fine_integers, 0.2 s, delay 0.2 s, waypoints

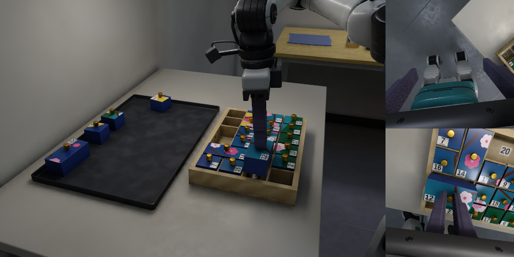R 219 -385 110, -8 9 -99, -74 -67 0, 13. L 301 -53 362, 0 0 -100, 0 -100 0, 128. Base. Camera 698 57 484, -50 -72 -48, -82 57 -1
21863,-38497,11039,-28201,12599,1768,1284,30089,-5286,36228,31397,32,1,12800,0,0,0

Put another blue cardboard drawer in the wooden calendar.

21801,-38584,10581,-28260,12417,1779,50,30082,-5284,36236,31397,31,5,12800,-6,-3,-3
